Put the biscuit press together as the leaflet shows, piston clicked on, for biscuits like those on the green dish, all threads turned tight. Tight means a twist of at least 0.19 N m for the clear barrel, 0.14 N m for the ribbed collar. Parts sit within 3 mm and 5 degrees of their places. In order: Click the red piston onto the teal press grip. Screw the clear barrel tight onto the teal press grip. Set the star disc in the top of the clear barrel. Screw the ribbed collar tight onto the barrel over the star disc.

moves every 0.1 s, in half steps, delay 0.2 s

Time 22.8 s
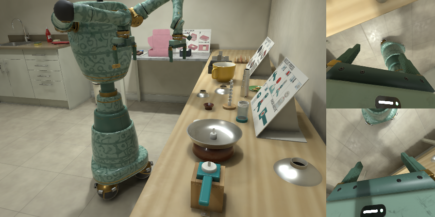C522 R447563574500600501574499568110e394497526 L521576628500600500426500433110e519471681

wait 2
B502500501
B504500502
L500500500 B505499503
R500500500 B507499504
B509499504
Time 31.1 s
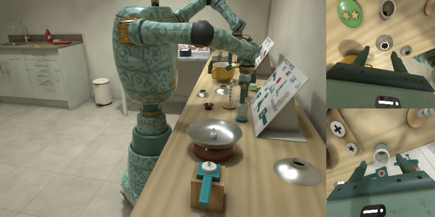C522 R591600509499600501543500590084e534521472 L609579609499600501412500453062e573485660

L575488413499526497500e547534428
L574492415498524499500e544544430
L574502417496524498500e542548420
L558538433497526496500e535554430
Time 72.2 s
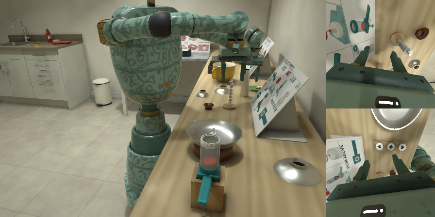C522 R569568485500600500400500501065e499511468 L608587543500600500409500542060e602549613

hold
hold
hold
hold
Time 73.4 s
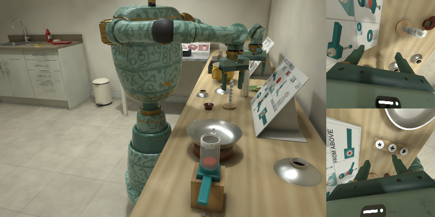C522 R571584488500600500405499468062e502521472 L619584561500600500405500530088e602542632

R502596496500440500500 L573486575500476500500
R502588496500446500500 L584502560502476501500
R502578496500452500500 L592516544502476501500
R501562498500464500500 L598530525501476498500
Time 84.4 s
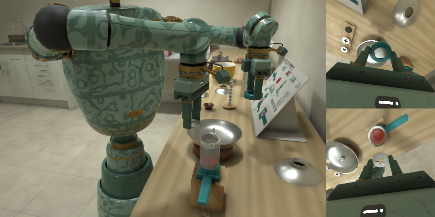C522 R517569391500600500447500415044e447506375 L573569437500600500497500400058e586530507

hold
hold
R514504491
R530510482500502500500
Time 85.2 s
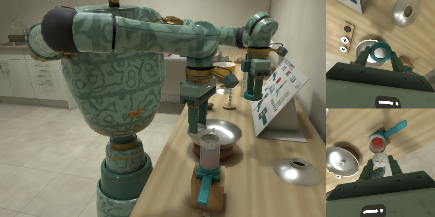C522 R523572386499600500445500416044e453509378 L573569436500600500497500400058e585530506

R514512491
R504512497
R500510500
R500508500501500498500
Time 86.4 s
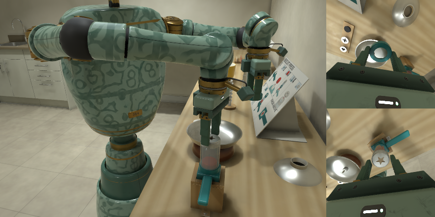C522 R528576383500600500444500417051e457512381 L573569436500600500497500400058e585530506

R498484499
R500482500
hold
R499496502
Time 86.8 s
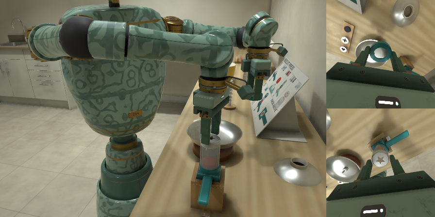C522 R528575383500600500444500417051e456511380 L573569436500600500497500400058e585530506

R499498502500500500473
hold
hold
hold
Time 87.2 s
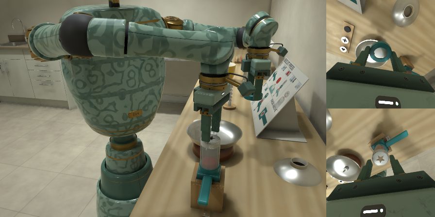C522 R528574383500600500444500417037e456510381 L573569436500600500497500400058e585530506

hold
R500504500
R500508500
R497508501
R497506501
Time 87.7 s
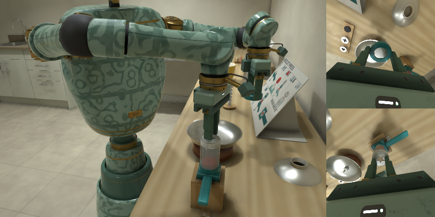C522 R528575383500600500444500417024e457511381 L573569436500600500497500400058e585530506

hold
R500502500
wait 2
R493482501 L487500482
R480466499 L476498460
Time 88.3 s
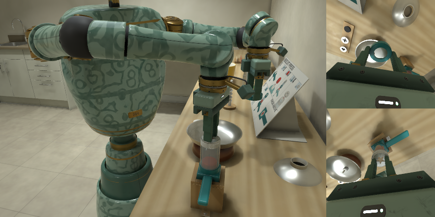C522 R528575383500600500444500417024e456511381 L573569436500600500497500400058e585530506

R451468494 L460496438
R420482494500500500540 L450498424
R400496492500500500540 L444498414
R396504492502502501540 L444496409e470504403
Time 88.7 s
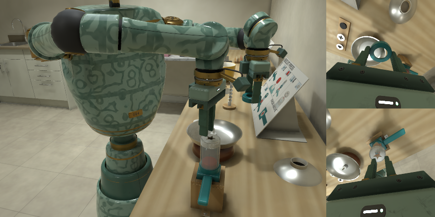C522 R523570382500600500444500417024e451508377 L569569429500600500497500400058e585530497

R396510492502500501540 L443498411
R394510491502500501539 L441498410e459486410
R394510491 L443496411498502499500
R395510494 L445496412
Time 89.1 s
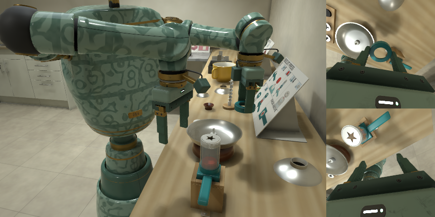C522 R499571380501600499444500417110e426506366 L555569407500600501497501400058e576528471

R395510494 L447498416
R396510492 L453498423
R402510493 L463498442
R412508494 L477498463
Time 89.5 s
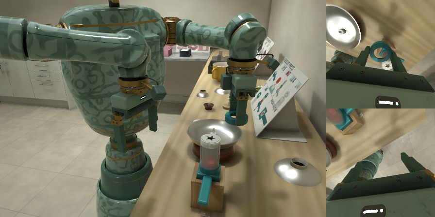C522 R477573378501600499444500417110e404507364 L544568388500600501496501400058e564526454

R434506497 L489498483
R456504497501500503500
R478502499
L502500501
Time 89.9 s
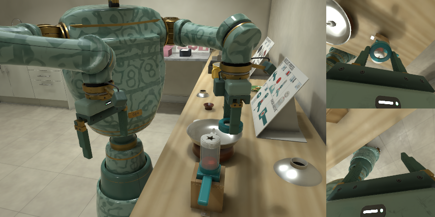C522 R461575376501600499444500417110e389508366 L539568381500600500496500400058e559525450

hold
hold
hold
L481506501500492500500
L461512502500484500500
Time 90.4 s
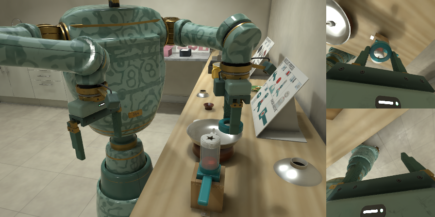C522 R459575376500600500444500417110e388508366 L540568381500600500496500400058e559525450

L449514502500482500500e487510491
L449514502500482500500
L462516503500486500500
L478514502500492500500
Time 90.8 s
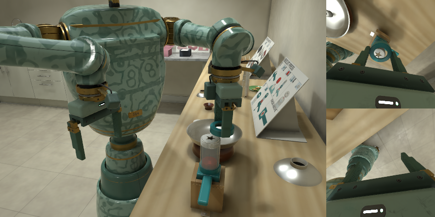C522 R459575376500600500444500417110e388508366 L533570381500600500505500400058e558526448

L493512501499496502500
L497514501
L499514502
L499512502
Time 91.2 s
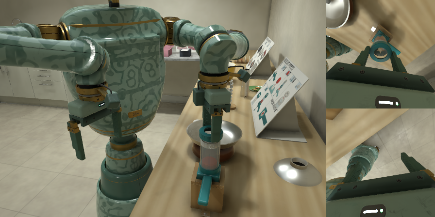C522 R459575376500600500444500417110e389508366 L527574382500600500513500401058e556528447

L502508501
hold
hold
hold
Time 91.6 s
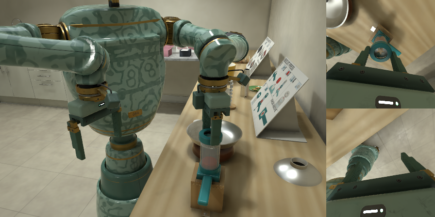C522 R459575376500600500444500417110e388508366 L527575382500600500513500401058e556529447

L500506500500526500500
L500506500500554500500
L501506503500582500500
L501506503499600502500e495534502
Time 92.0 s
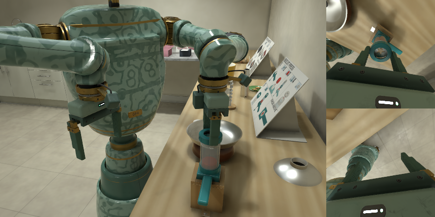C522 R459575376500600500444500417110e389508366 L527576382500600500494500400058e555530447

L500506500499610502500
L500500500500612500500
L499500502500610500500e488528498
L499500502500610500500
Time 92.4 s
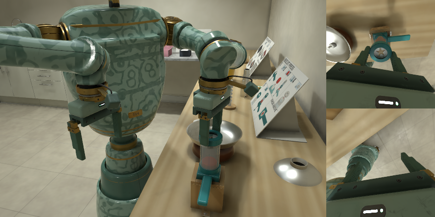C522 R459575376500600500444500417110e388508366 L528576382499600500425500433058e554536447

L499500502500610500500
L499500502500610500500
L499500502500610500500
L500500500499610502500e497504501
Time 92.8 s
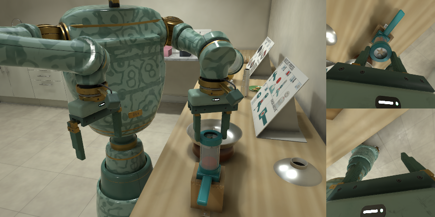C522 R459575376500600500444500417110e388508366 L528576382500600500400500509058e552541447

L500500500499610502500
L500500500499612502500e500502500
L500500500500612500500e503496499
L500500500500608500500
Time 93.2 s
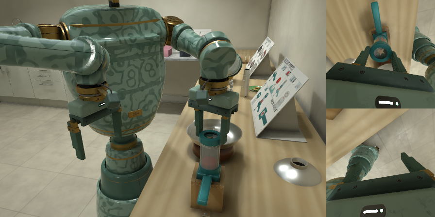C522 R459575376500600500444500417110e389508366 L528576382500600500439500579058e551543447

L500500500499610502500e498502499
L500500500499610502500e502496501
L500500500500610500500
L500500500500610500500e498502499
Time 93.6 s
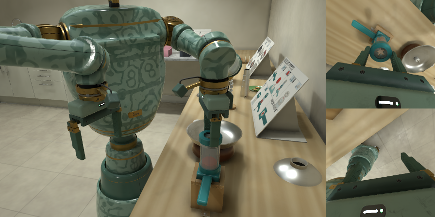C522 R459575376500600500444500417110e388508366 L528577382500600500516500599058e551542447

L498500499500610500500e503494499
L500500500499610502500
L499500502499610502500e498504499
L497498501499610502500e501498498
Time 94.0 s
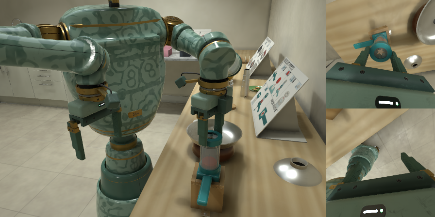C522 R459575376500600500444500417110e388508366 L528577381500600500583500556058e551543447

L498498499499610502500e501498498
L497498501499610502500e499500497
L497498501499610502500e500500500
L499498502499612502500
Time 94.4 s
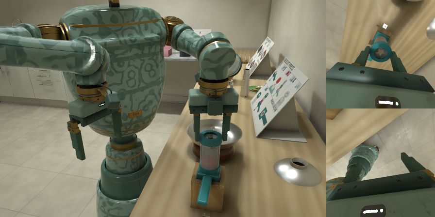C522 R459575376500600500444500417110e388508366 L528577381500600500598500478058e551543447

L499498502501610503500
L497498501501606503500
L497498501499590502500
L496500503500568500500
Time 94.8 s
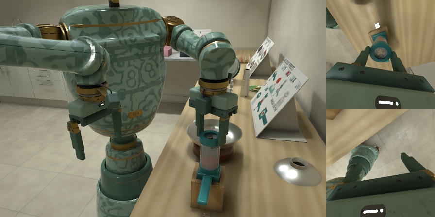C522 R459575376500600500444500417110e388508366 L528577381500600500551500414058e549546447

L499498502500538500500
L499498502
hold
hold
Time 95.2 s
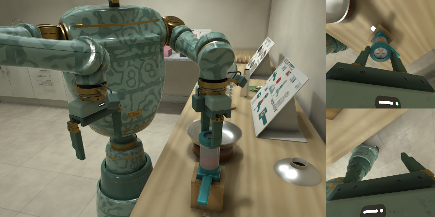C522 R459575376500600500444500417110e388508366 L528577381500600499521500402058e547548447

L499498502500500500514
hold
hold
hold
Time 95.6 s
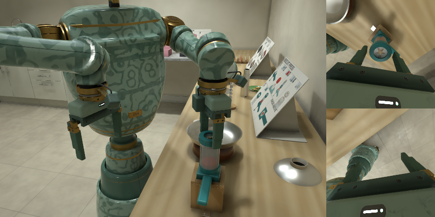C522 R459575376500600500444500417110e388508366 L527577382500600499521499402072e547548447

L500500500502486501500
L500500500500462500500
L502498501501436498500
L502498501501412498500e512484502
L499498502500400500500
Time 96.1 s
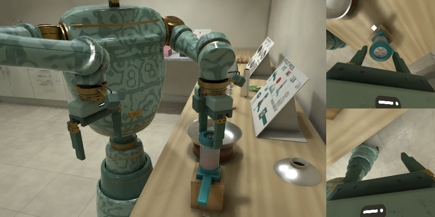C522 R459575376500600500444500417110e388508366 L527577381500600500533500406072e548547447

L500500500498394499500
L502498501498394499500
L500498500500394500500
L502498501500394500500
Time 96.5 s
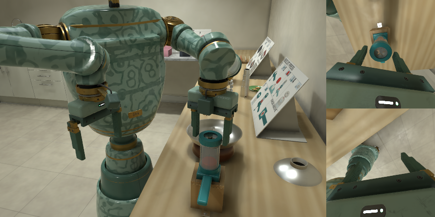C522 R459575376500600500444500417110e388508366 L528577381500600500591500459072e552541447

L502498501500394500500
L499498502500396500500
L499498502500392500500e506480501
L499498502500392500500
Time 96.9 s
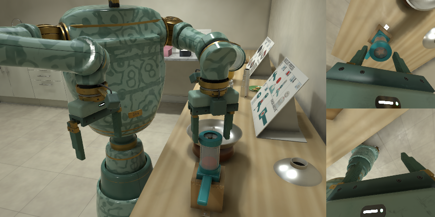C522 R459575376500600500444500417110e388508366 L528577381500600500594500535072e555535447

L502498501500396500500
L501500503501394498500
L499498502501394498500
L499498502500394500500
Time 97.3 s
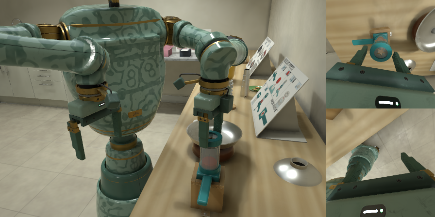C522 R459575376500600500444500417110e389508366 L528577382500600500540500592072e556530448

L502498501500396500500
L502498501500394500500
L499498502500394500500
L497498501500394500500
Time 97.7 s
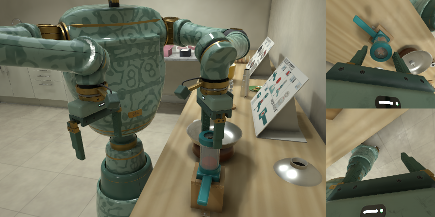C522 R459575376500600500444500417110e389508366 L528577382500600500472500596072e557525448

L499498502500394500500
L499498502500394500500
L499498502501392498500
L497498501500396500500
